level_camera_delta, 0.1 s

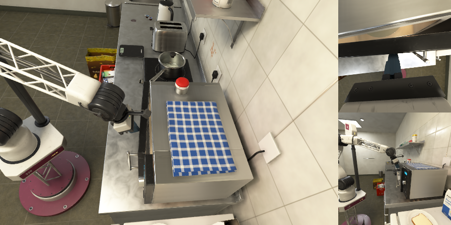R -66 663 415, 42 91 4, 10 0 -100, 0. Camera 936, 9 79 61, 99 -11 0

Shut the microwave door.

R511500499500500500501
